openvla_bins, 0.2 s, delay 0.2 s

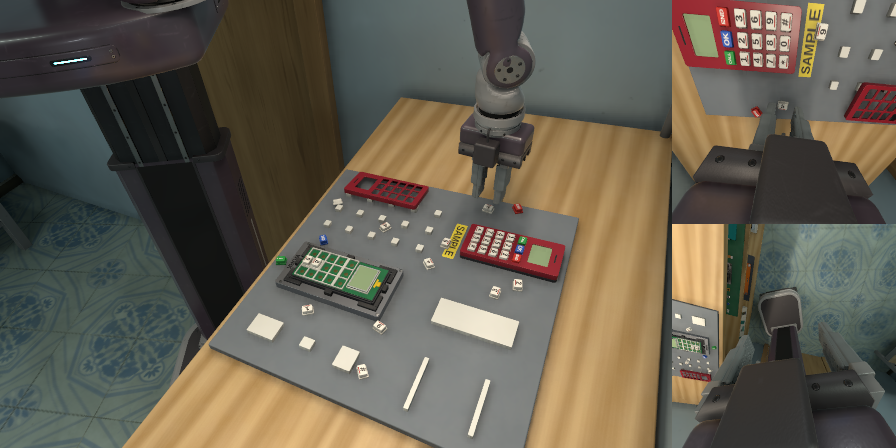R -463 1 511, 12 73 67, -99 9 9, 94. L 249 -54 782, 11 73 67, -82 -31 48, 24. Base. Camera 572, -12 -73 -67

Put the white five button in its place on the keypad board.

128 128 128 128 128 128 255 129 136 134 128 128 128 66 128 128 128
